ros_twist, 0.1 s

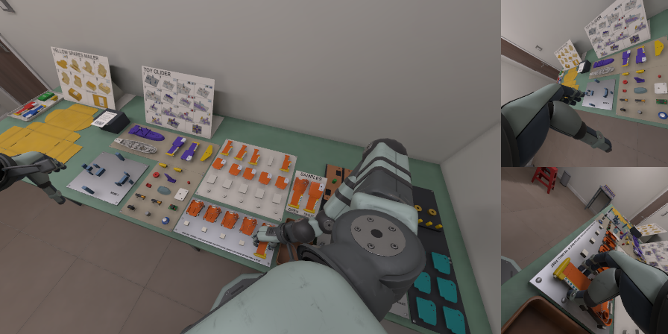R 232 -166 24, -7 14 -99, 78 63 3, 35, tips 13 14 105, 21 62 105, 5 62 105, -9 36 47. L 520 213 389, 0 0 -100, -100 0 0, 81, tips 13 10 103, 18 -89 104, 3 -89 105, -11 -90 102. Base. Head -31 54. Camera 115 -39 748, 50 -30 -81, -52 -85 0

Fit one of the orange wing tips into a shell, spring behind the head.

right_twist: {linear: {x: 0.001, y: 0.001, z: 0.008}, angular: {x: 0.00, y: 0.00, z: 0.00}}
right_gripper: {position: 0.036}
right_thumb: {thumb_x: 0.000, thumb_y: 0.000, thumb_z: 0.000}
right_index: {index_x: 0.002, index_y: 0.014, index_z: 0.000}
right_middle: {middle_x: 0.001, middle_y: 0.014, middle_z: 0.001}
right_ring: {ring_x: 0.000, ring_y: 0.000, ring_z: 0.000}
left_twist: {linear: {x: 0.000, y: 0.000, z: 0.000}, angular: {x: 0.00, y: 0.00, z: 0.00}}
left_gripper: {position: 0.081}
left_thumb: {thumb_x: 0.000, thumb_y: 0.000, thumb_z: 0.000}
left_index: {index_x: 0.000, index_y: 0.000, index_z: 0.000}
left_middle: {middle_x: 0.000, middle_y: 0.000, middle_z: 0.000}
left_ring: {ring_x: 0.000, ring_y: 0.000, ring_z: 0.000}
cmd_vel: {linear: {x: 0.000, y: 0.000}, angular: {z: 0.00}}
head: {pan: 0.00, tilt: 0.00}
